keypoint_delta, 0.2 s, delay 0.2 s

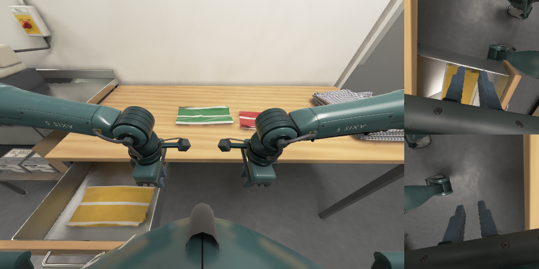R 130 382 214, -4 100 5, 1 -5 100, 22. L -121 378 212, 3 100 4, 0 4 -100, 22. Base. Head 0 43. Camera 1283, 0 68 73, 100 0 0

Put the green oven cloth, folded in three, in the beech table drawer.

R500500500 L500500500 B499442500
